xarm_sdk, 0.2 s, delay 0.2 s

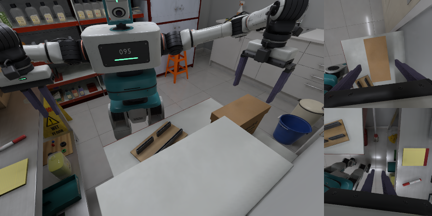R 309 -300 234, 0 0 -100, 20 -98 0, 26. L 403 453 272, 1 0 -100, 94 33 1, 126. Base. Camera 785 29 586, -75 14 -65, 21 98 -2
right.set_servo_cartesian([309.3, -300.4, 234.3, 180.0, 0.0, 11.8])
right.set_gripper_position(174)
left.set_servo_cartesian([402.9, 453.0, 272.0, 179.6, 0.1, 109.3])
left.set_gripper_position(839)
base.move(0.0, 0.0, 0.0)

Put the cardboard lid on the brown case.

right.set_servo_cartesian([309.3, -300.2, 234.3, 180.0, 0.1, 11.8])
left.set_servo_cartesian([402.8, 453.0, 278.6, 179.7, 0.0, 109.3])
